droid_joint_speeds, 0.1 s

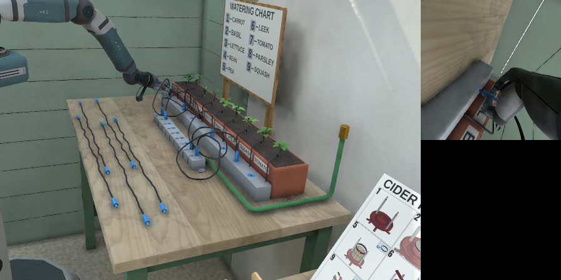R joints 9 82 63 -36 -82, 835 -148 898, 63 -70 -34, 72 69 -9, 1, tips 18 36 105, 18 58 107, 7 45 63. Torso joints 771. Base. Camera -662 -1162 1427, 81 43 -39, 49 -87 6

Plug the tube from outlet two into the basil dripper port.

[0.01, 0.10, -0.10, 0.00, 0.00, 1.00, 0.000, 0.000, 0.000, 0.000, 0.000, 0.000, 0.000, 0.000, -0.014, -0.001, 0.000, 0.000, 0.00]
